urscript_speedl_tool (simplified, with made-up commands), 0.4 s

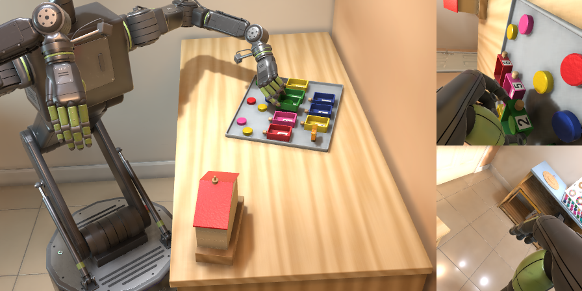R -313 639 916, 0 100 0, 28 0 -96, 96, tips 15 -12 123, 21 106 124, 4 106 125, -13 107 122, -28 104 102. L 162 951 1483, 60 77 -23, 35 0 94, 28, tips 15 -17 124, 16 -76 125, 6 -44 66, -10 -40 59, -21 -40 53. Base. Camera 1000, -3 61 79, 100 4 0

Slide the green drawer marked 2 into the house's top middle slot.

right: speedl(in_tool([0.000, 0.000, 0.000, 0.00, 0.00, 0.00]), a=5)
right: rq_move(0)
right: set_thumb([0.000, 0.000, 0.000])
right: set_index([0.000, 0.000, 0.000])
right: set_middle([0.000, 0.000, 0.000])
right: set_ring([0.000, 0.000, 0.000])
right: set_little([0.000, 0.000, 0.000])
left: speedl(in_tool([-0.003, -0.167, -0.071, -0.04, -0.02, -0.05]), a=5)
left: rq_move(219)
left: set_thumb([0.000, 0.000, 0.000])
left: set_index([0.000, 0.000, 0.000])
left: set_middle([0.000, 0.000, -0.006])
left: set_ring([0.000, -0.002, -0.003])
left: set_little([-0.001, -0.002, -0.004])
set_base([0.000, 0.000, 0.000])
